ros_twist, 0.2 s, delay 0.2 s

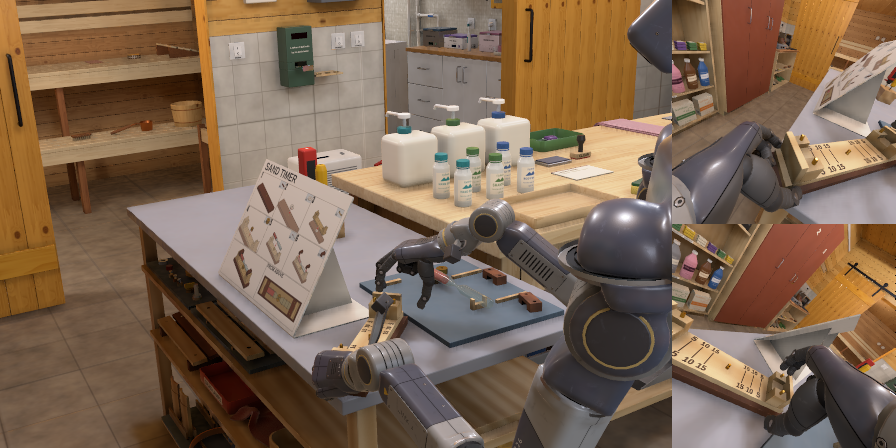R 571 -284 897, 32 -4 -95, 95 7 32, 69, tips 15 5 125, 24 89 126, 7 89 126, -10 40 62, -21 39 58. L 570 -72 827, 16 -75 -64, -98 -20 0, 37, tips 15 -11 124, 15 -82 125, 6 -43 74, -10 -40 66, -21 -39 60. Base. Camera -52 979 1494, 49 -82 -31, -86 -50 -5

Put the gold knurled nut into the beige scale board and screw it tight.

right_twist: {linear: {x: -0.006, y: -0.224, z: 0.017}, angular: {x: 0.09, y: -0.47, z: -0.27}}
right_gripper: {position: 0.069}
right_thumb: {thumb_x: 0.000, thumb_y: 0.000, thumb_z: 0.000}
right_index: {index_x: 0.000, index_y: 0.000, index_z: 0.000}
right_middle: {middle_x: 0.000, middle_y: 0.000, middle_z: 0.000}
right_ring: {ring_x: 0.000, ring_y: 0.000, ring_z: 0.007}
right_little: {little_x: 0.000, little_y: 0.000, little_z: 0.000}
left_twist: {linear: {x: 0.000, y: 0.000, z: 0.000}, angular: {x: 0.00, y: 0.00, z: 0.00}}
left_gripper: {position: 0.020}
left_thumb: {thumb_x: 0.003, thumb_y: -0.074, thumb_z: -0.010}
left_index: {index_x: 0.005, index_y: 0.071, index_z: -0.010}
left_middle: {middle_x: 0.000, middle_y: 0.000, middle_z: -0.015}
left_ring: {ring_x: 0.000, ring_y: 0.001, ring_z: -0.014}
left_little: {little_x: 0.001, little_y: 0.000, little_z: -0.013}
cmd_vel: {linear: {x: 0.000, y: 0.000}, angular: {z: 0.00}}
